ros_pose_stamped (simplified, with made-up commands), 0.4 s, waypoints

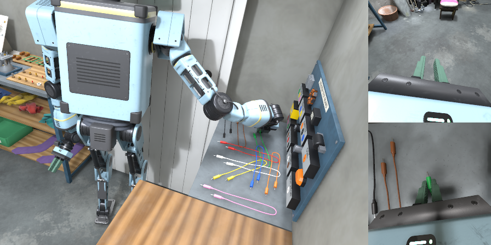R 96 -761 816, 52 0 -85, 2 -100 1, 10. L -120 326 504, -80 26 -55, 42 89 -20, 22. Base. Camera -1047 -377 1598, 82 2 -58, 10 -99 11
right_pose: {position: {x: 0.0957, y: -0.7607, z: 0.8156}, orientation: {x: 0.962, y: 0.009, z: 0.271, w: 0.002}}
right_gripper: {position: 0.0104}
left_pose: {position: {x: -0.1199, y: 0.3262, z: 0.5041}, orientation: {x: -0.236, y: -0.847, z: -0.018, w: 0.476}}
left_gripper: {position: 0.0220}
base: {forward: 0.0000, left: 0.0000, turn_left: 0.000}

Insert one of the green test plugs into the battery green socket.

right_pose: {position: {x: 0.0957, y: -0.7607, z: 0.8196}, orientation: {x: 0.962, y: 0.007, z: 0.271, w: 0.003}}
right_gripper: {position: 0.0000}
left_pose: {position: {x: -0.1198, y: 0.3259, z: 0.5042}, orientation: {x: -0.236, y: -0.847, z: -0.018, w: 0.476}}
base: {forward: -0.0001, left: 0.0001, turn_left: 0.000}
